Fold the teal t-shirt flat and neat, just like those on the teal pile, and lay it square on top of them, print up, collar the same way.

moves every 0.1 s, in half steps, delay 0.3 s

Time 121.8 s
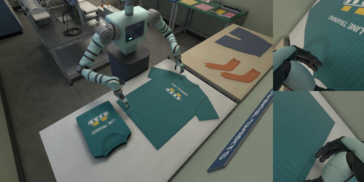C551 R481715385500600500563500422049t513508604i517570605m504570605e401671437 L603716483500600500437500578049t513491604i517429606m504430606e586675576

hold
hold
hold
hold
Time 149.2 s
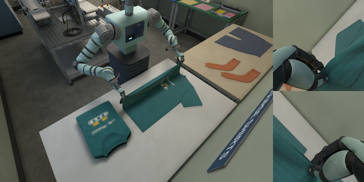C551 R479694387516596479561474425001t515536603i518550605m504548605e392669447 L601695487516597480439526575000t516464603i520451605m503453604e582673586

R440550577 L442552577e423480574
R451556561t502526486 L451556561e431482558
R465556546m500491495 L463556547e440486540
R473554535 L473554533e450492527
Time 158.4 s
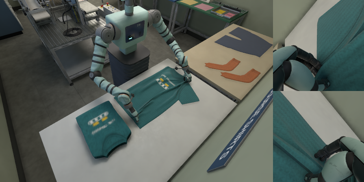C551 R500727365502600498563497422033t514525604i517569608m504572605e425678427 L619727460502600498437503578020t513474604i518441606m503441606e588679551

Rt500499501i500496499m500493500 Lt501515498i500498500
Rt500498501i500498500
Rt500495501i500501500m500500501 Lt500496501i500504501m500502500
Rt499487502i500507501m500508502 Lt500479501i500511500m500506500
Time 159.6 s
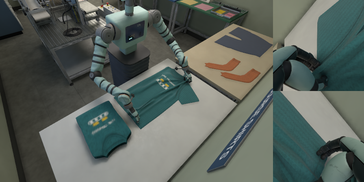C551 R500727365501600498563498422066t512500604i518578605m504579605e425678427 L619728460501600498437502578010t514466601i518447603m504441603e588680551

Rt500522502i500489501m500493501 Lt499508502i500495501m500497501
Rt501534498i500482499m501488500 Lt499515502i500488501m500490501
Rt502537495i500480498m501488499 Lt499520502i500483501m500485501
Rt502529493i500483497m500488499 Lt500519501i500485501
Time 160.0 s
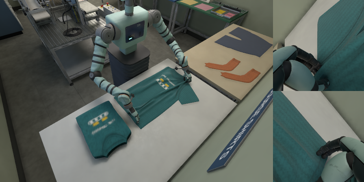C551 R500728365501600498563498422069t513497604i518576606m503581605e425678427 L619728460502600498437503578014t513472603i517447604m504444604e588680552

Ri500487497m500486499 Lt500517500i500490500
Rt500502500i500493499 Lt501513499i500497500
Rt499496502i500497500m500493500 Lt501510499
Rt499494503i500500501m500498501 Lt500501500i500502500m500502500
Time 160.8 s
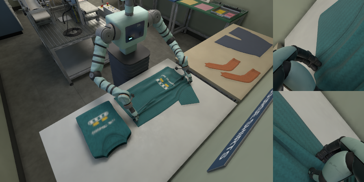C551 R500728365502600498563498422012t514531602i518552604m504558604e425678427 L619727460501600498437502578054t513497604i517429606m504430605e588679551

Rt500481500i500513500m500510500 Lt501480495i500513498m500509499
Rt500485499i500505500 Lt500495499i500505499m500507500
Rt500489499i500501500m500504500 Lt499504503i500501501m500505501
Ri500498500 Lt499507503i500499501
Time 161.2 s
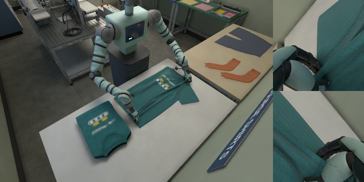C551 R500727365501600498563498422045t513512604i518570605m504570605e425678427 L619728460501600498437502578013t514468601i517445604m504439604e588679551

Rt500507501i500497500m500499500 Li500498501
Rt501521500i500490500m500494500 Lt500508502i500496501m500498501
Rt502534496i500483498m500489499 Lt500513502i500491501m500493501
Rt503536492i499480497m500488498 Lt499516502i500488501m500489501
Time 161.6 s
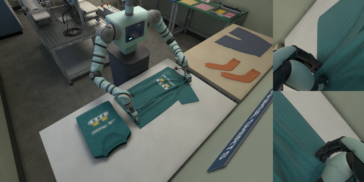C551 R500728365501600498563498422060t513501604i518573605m504575605e425678427 L619728460502600498437503578010t513469602i517447604m504444604e588680552

Rt502526492i499483496m500487498 Lt499515501i500489500
Rt500508498i500492498m500491499 Lt499514501i500491500
Rt499497502i500498500 Lt500511500i500496500
Rt499493504i500500501m500498501 Lt500509500i500499500
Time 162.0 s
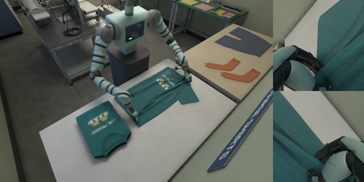C551 R500728365501600498563498422014t515533600i517555604m504564604e425678427 L619727460502600498437503578030t513480604i518437605m504437606e588679551

Rt499494503i500501501 Lt501501500i500503500m500502499
Rt499492503i500504502m500502502 Lt501493500
Rt499486502i501510501m500506501 Lt501482498i500508499m500505499
Rt499482502i501513501m500509501 Lt502473495i500513498m500507499
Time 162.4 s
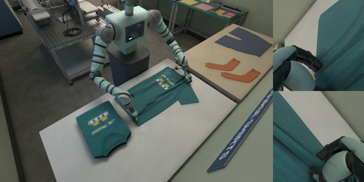C551 R500728365501600498563498422009t514532601i517552603m504557604e425678427 L619727460501600498437502578045t512490604i518432605m504433606e588679551

Rt500483502i501512501m500509501 Lt502475493i500514497m500508498
Rt500486501i500509501m500507501 Lt501488497i500508499m500506499
Rt500489500i500504500m500505500 Lt500499501i500502500m500504500
Rt500491500i500501500 Lt499505503i500499501
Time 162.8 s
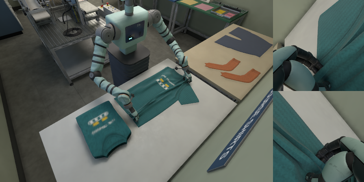C551 R500727365502600498563497422026t513522604i518560605m504561605e425678427 L619727460501600498437502578025t513476603i518440604m504438605e588679551

Rt500499500i500497500m500498500 Lt499505503i500498501m500501501
Rt500508500m500498500 Lt499507502i500497501m500499501
Rt501520497i500491499m500494499 Lt499511502i500495501m500496501
Rt502530493i499485497m500492498 Lt499514502i500493501m500494501
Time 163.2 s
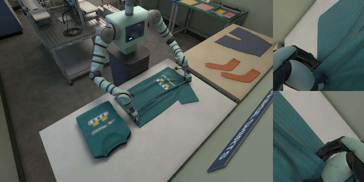C551 R500727365501600498563498422046t513510604i518568605m504569605e425678427 L619728460502600498437503578010t514468602i518446604m504444604e588680552

Rt503530491i499483496m500490498 Lt500513502i500494501
Rt501515496i500490498 Lt500511501i500495501
Rt500501501i500497500m500496500 Lt500509501
Rt499495503i500500501m500498501 Lt500508501
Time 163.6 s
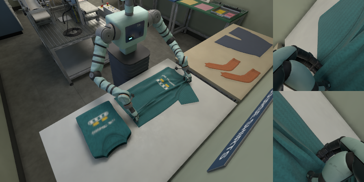C551 R500728365501600498563498422023t513526602i518559605m504563604e425678427 L619727460502600498437503578021t513475603i518442605m504441605e588679551

Rt499495503m500499501 Lt500502501i500502500m500502500
Rt499493503i500502501m500501501 Lt501494499i500504499m500502499
Rt499488502i500506501m500504501 Lt501486497i500508498m500504498
Rt499485502i500508501m500505501 Lt502479495i500512497m500506498
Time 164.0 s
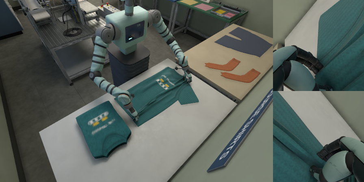C551 R500728365502600498563498422007t514535601i517553604m504556604e425678427 L619727460501600498437502578034t512484605i518437606m504438605e588679551

Rt500486502i500508501m500505501 Lt501484496i500509498
Rt500488501i501506501m500504501 Lt501492498i500505499m500503500
Rt500490501i501504501 Lt500501501i500500501
Rt500492501 Lt500504502i500499501m500500501
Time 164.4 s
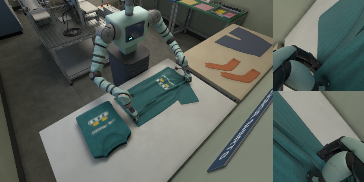C551 R500728365502600498563498422022t513524603i517558605m504559605e425678427 L619728460501600498437502578012t514470602i518447603m504443604e588679551

Rt500499501i500498500m500498500 Li500499501
Rt501509499i500494499 Lt499505502i500498501
Rt502520495i499488497m500494498 Lt499507502i500497501m500499501
Rt503529491i499483495m500491497 Lt499509502i500496501m500498501
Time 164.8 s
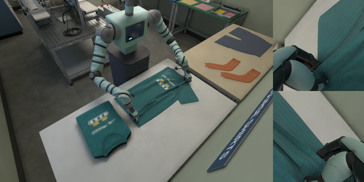C551 R500727365501600498563498422033t513516604i518562606m504562605e425678427 L619728460502600498437503578010t514468602i518448604m504444604e588680552

Rt502520494i499488497m500493498 Li500496501
Rt500506499i500495499 Lt500508501i500496501
Rt499499501i500499500m500499501 Lt500507501
Rt499498501 Lt500500501i500501500m500501500
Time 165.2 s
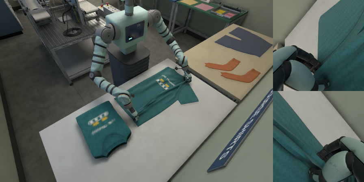C551 R500728365501600498563498422004t514535600i517550603m504555603e425678427 L619727460502600498437503578017t513474604i518445605m504443605e588679551

Rt499497502i500500501m500500501 Lt500493499i500505499m500503499
Rt499496502i500501501m500501501 Lt501487497i500509498m500505499
Rt499496502 Lt501484495i500510497m500505498
Rt500499501i500500501m500499501 Lt502481493i499512496m500507498
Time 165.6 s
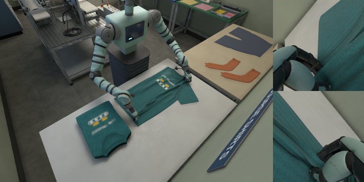C551 R500728365501600498563498422005t514534602i517550603m504553604e425678427 L619727460502600498437502578021t513477604i518443606m504443605e588679551

Rt500498501m500499501 Li499510496m500506498
Rt500501500i500499500m500499500 Lt502484493i499511496m500506498
Rt501507497i500494498m500496499 Lt503479490i499515494m500508497
Rt501514494i500490496m500494498 Lt503479489
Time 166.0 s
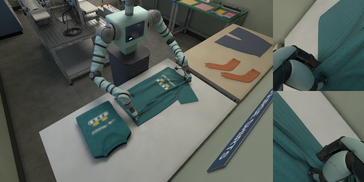C551 R500728365501600498563498422007t513531603i517550605m504553605e425678427 L619728460502600498437502578003t513465602i517450604m504448604e588680551

Rt503522490i499485494m500491497 Lt504478488i500517493m500508497
Rt503523488i499484493m500492497 Lt504478488m500509497
Rt503524488
Rt504524487i501483492m500492496 Lt504477487i500518492
Li500518492m501509496
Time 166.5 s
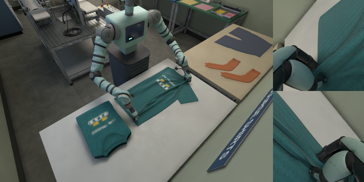C551 R500728365502600498563498422002t513534602i518548604m504550604e425678427 L619728460502600498437503578002t512464602i515451604m504449604e588680552

Rt504525487 Lt503476487
Lm501510496
Rt503525487i499482492
Rm501491497
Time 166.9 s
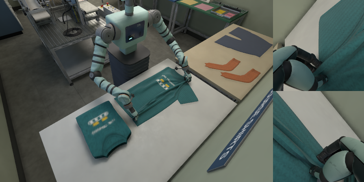C551 R500728365501600498563498422001t513535602i517548604m503549604e425678427 L619728460502600498437503578001t515465602i522452604m503450605e588680552

hold
Rt504525486
Rt504526486i502481491m501491496
R498492500 L498492502
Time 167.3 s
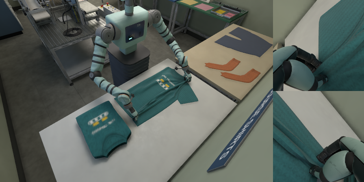C551 R500728365502600498563498422000t513535603i515548604m503548604e425678427 L619728460502600498437503578001t514465602i520452604m504450605e588680552

R498480500 L500480502
R500468500i501481491 L500470500
R500462502 L500464500t503475487
R498460502 L500460502
R500456500 L500456502
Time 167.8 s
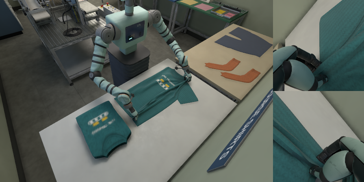C551 R500726365501600498563498422000t513535603i515548604m503548604e425677427 L619726460502600498437502578001t514465602i520452604m504450605e589679552

R502452498 L502452500i496519491m500510495e516482497
R502450498 L504450497e519480495
R502446498 L504446497
R502442498 L504444497
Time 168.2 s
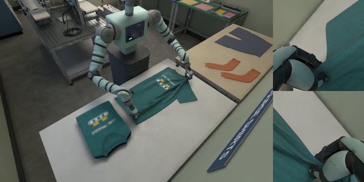C551 R500718365501600498563498422000t514535603i518547605m503548605e423675425 L619718460502600498437503578001t514465603i520451605m504450605e590677552

R503438495 L505438495t502474486m499511495
R503436493 L506436497
R503434495 L506434497m500511495
R505432495 L505432495i496519491
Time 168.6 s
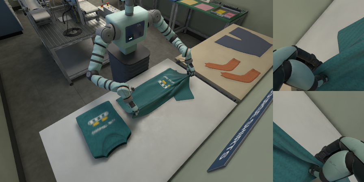C551 R500708364501600498563498422000t514535603i518547605m503548605e423671422 L620708459502600498437503578001t514465603i520452605m504450605e594673551

R505430493498500498500 L505430495498500498500
R505428491493500495500e507482483 L507428493493500495500
R509426490491500493500 L509426490491500493500
R510424488490500491500 L512424488490500491500
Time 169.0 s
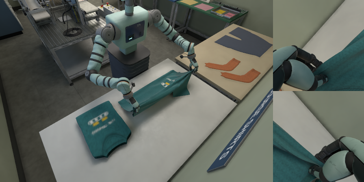C551 R502692362502600498563498422000t514535603i518547605m503548605e423666417 L622692458502600498437503578001t514465603i520451605m503451605e599669548

R512424484490500491500 L514424486490500491500
R513422482488500492500 L514424486490500491500
R513422484488500492500 L513422484488500492500
R512422484490500491500 L513422484488500492500
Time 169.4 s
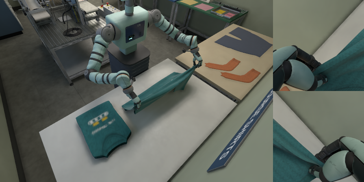C551 R504677359506599492563490423000t514535603i518547605m503548605e425661413 L624676455507599492438510577001t513464603i518451605m504451605e603663545

R512422484490500491500 L514422486488500492500
R513422484488500490500 L514422486488500492500
R517422481488500490500 L517422481488500492500
R520426476488500492500e536478482 L520426474488500492500
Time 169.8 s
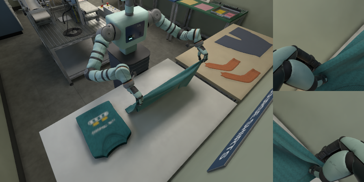C551 R507660355512598484562480424000t514535603i518547605m503548605e428655408 L628660451513598484439520576001t513464603i518451605m504451605e606657541

R522430472488500492500m501490495 L524430472488500492500i499520490
R524430472488500492500 L524432472490500491500
R524432472488500492500 L524432472488500490500
R524434472488500492500 L524432472488500490500
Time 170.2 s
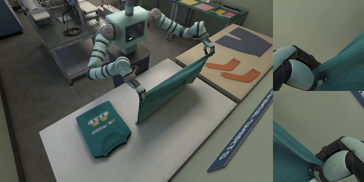C551 R511643349519595476560470426000t514535603i518547605m503548605e433649404 L632643446519595476440530574001t513464603i518451605m504451605e609650535

R522432474488500492500 L522432474488500492500
R522434474488500490500 L520434474488500492500
R520438474490500489500 L520438474490500491500
R520440474490500491500 L520440474490498491500
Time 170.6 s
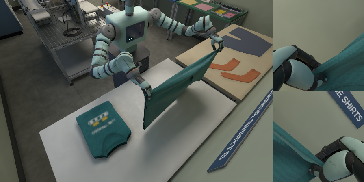C551 R517629342525592469558461429000t514535603i518547605m504548605e441642400 L638629438525592469442540572001t513464603i517451605m504451605e610642528

R522442474489500494500 L522444474488500492500
R524448474489500494500 L524448474490500491500
R524452474491502493500 L524452472490500491500
R522454472491502493500 L522456472491500493500
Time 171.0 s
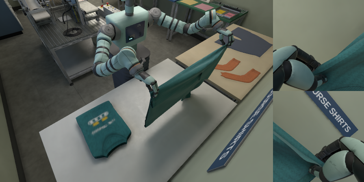C551 R523615335531588463555452432000t514535603i518548605m504548605e449635398 L643615431530588463445548568001t513464603i517451605m504451605e610635521

R520458474491500493500 L520458474491500493500
R520462476491500493500 L520460476491500493500
R519462479491500493500 L519464479493498493500
R517464479493500493500 L517466481493498495500
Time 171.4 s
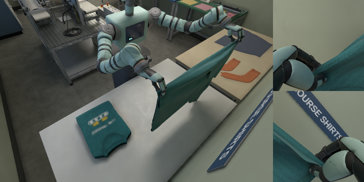C551 R528605328534584458553446435000t514535603i518548605m504548605e456627398 L649605424534584457448555565001t513464603i517451605m504450605e608627515

R515468481493500495500 L515468481493500495500
R513470484493502497500 L513470484493500495500
R512472486495502497500 L512472486495500495500
R510476488495500495500 L510476488495500495500
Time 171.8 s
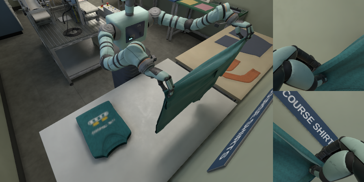C551 R533597322538580454550440438000t514535603i518548605m504548605e463620398 L654597418538580454449560562001t513464603i517451605m504450605e606621509

R505482493 L507482495
hold
R499496504
hold
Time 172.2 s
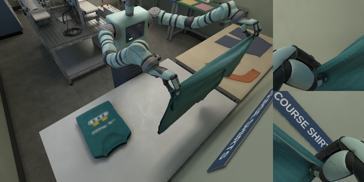C551 R537592318540577451548436440000t514535603i518548605m504548605e468614399 L657592414540577451452564560000t513464603i517451605m504450605e604615506

hold
hold
hold
R497496507 L495496505
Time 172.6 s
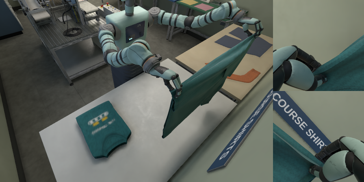C551 R537591318541577450548436440000t514535603i518548605m504548605e468613399 L658591414541577450452564560000t513464603i517451605m504450605e604614505

L495496507
hold
R497496505 L497496505
hold
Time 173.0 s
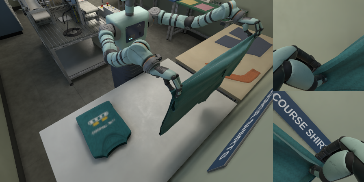C551 R537591318541577450548436440000t514535603i518548605m504548605e468614399 L658591414541577450452564560000t513464603i517451605m504450605e604614505

hold
hold
hold
hold
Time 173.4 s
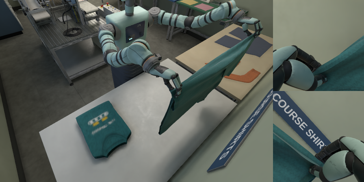C551 R537591318541577450548436440000t514535603i518548605m504548605e468614399 L657591414541577450452564560000t513464603i517451605m504450605e604615506

hold
hold
hold
hold
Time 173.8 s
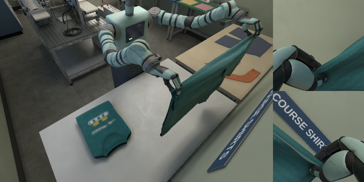C551 R537591318541577450548436440000t514535603i518548605m504548605e468614399 L657591414541577450452564560000t513464603i517451605m504450605e604615506

hold
hold
hold
hold
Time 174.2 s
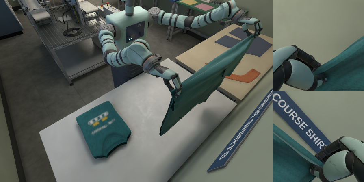C551 R537591318541577450548436440000t514535603i518548605m504548605e468614399 L657591414541577450452564560000t513464603i517451605m504450605e604615506

hold
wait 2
R497510505 L495512509
R495526507500500502500 L492526513
R493534509 L490534514500500502500
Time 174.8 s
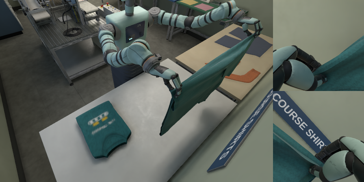C551 R537591318541577450548436440000t514535603i518548605m504548605e468614399 L657591414541577450452564560000t513464603i517451605m504450605e604615506

R492536512502500502500 L490536514503500504500
R487538518505500503500 L487536516505500503500
R482538523507500505500 L483536521507500505500
R478536528509500507500 L478536528509500507500
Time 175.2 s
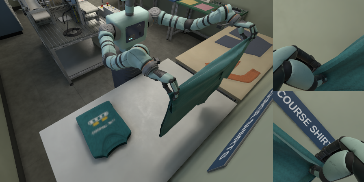C551 R536597319540577450549437440000t514535603i518548605m504548605e466619399 L656598416540577451451564560000t513464603i517451605m504450605e605620508

R475536533510498509500 L475538533510500509500
R470536537510498509500 L472536537510500509500
R468534542512500508500 L468534542512500508500
R467536544514500510500 L467536544512500510500
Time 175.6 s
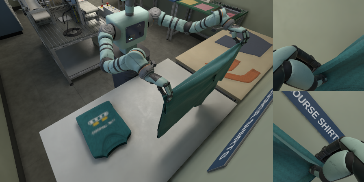C551 R532607324536581455551442437000t514535603i518548605m504548605e461626398 L652607421537581455449558563001t513464603i517451605m504450605e607627512

R463536547514500510500 L465538546512500512500
R463538547514500510500 L464540549514500512500
R461540547514500510500 L464542549514500512500
R462544551514500512500 L462544549514502512500
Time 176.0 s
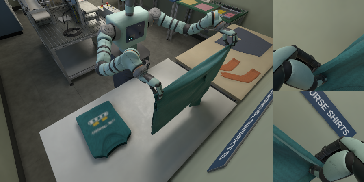C551 R526615331531586461554450433000t514535603i518548605m504548605e452634398 L646615428532586461446551567001t513464603i517451605m504450605e609635518

R460546551516498512500 L460544551516502512500
R458546552516498512500 L460546553516500512500
R458546554516500513500 L460548553516500513500
R458550554516500513500 L458550554516500513500
